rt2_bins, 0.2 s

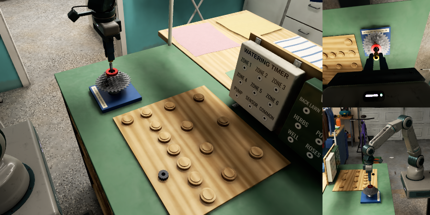R 461 244 1032, 0 -1 -100, 2 100 -1, 16. Base. Camera 230 -464 1461, 39 63 -67, 86 -51 1

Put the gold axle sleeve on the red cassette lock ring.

0 127 128 125 128 128 128 233 128 128 128
